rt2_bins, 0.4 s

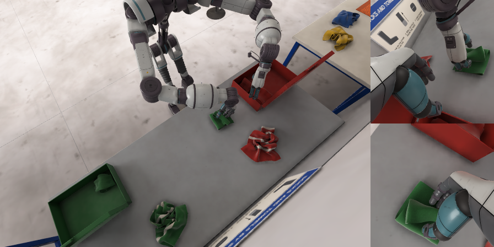R 732 -64 886, -7 -49 -87, 12 86 -50, 51, tips 22 22 153, 30 94 154, 6 94 154. L 764 147 1016, 0 0 -100, -63 77 0, 55, tips 21 -20 153, 30 -95 154, 6 -96 155. Base. Camera 1087 -549 1988, -38 20 -90, 59 80 -7

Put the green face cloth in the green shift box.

0 128 125 145 128 128 128 145 128 128 128 128 128 128 128 128 128 128 128 128 128 128 128 136 128 128 128 128 128 128 128 128 128 128 128 128
